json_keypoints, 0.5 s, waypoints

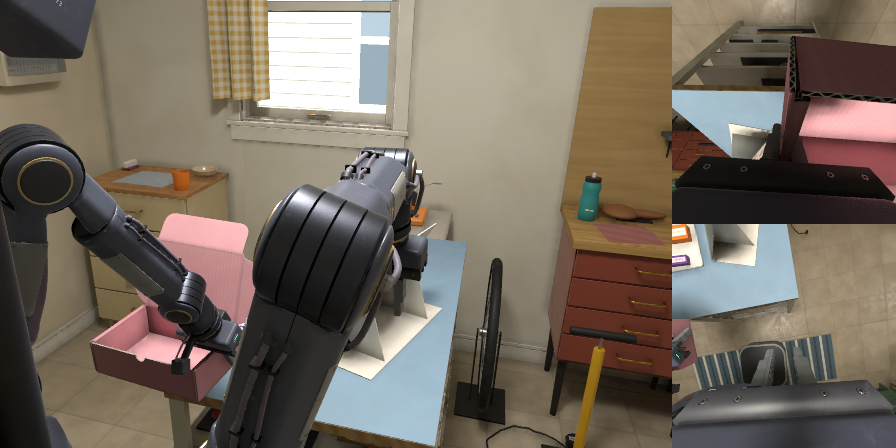R 387 -271 382, 21 1 -98, 0 -100 -1, 26. L 430 54 173, 53 0 -85, 0 100 0, 9. Base. Camera -318 -461 776, 87 34 -34, 37 -93 1
{"right": {"points": [361.0, -271.7, 498.9, 386.5, -248.2, 381.8, 386.6, -293.9, 381.5]}, "left": {"points": [366.6, 54.2, 274.6, 429.8, 69.0, 172.6, 429.9, 39.9, 172.6]}, "base": [0.0, 0.0, 0.000]}

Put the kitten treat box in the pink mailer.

{"right": {"points": [360.7, -272.8, 498.8, 386.2, -249.3, 381.7, 386.3, -295.1, 381.4]}, "left": {"points": [366.2, 52.9, 275.0, 429.5, 63.4, 173.1, 429.5, 43.4, 173.0]}, "base": [8.2, 123.3, -0.145]}
